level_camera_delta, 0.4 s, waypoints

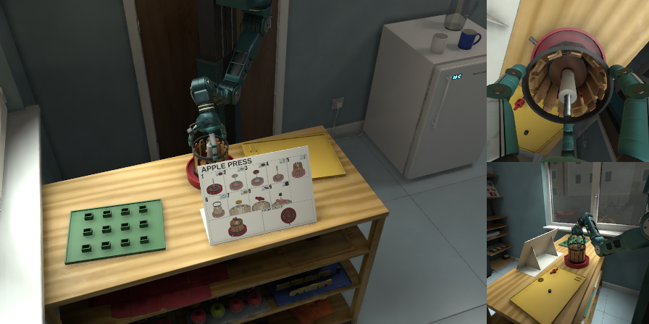R -140 1188 1473, 1 100 0, -30 1 95, 139, tips 0 -79 154, 67 39 153, -67 39 153. Base. Camera 1344, 0 65 76, 100 1 0

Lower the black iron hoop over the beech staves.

R500512500500500500486t501517503i477482503m523484503 B500500500
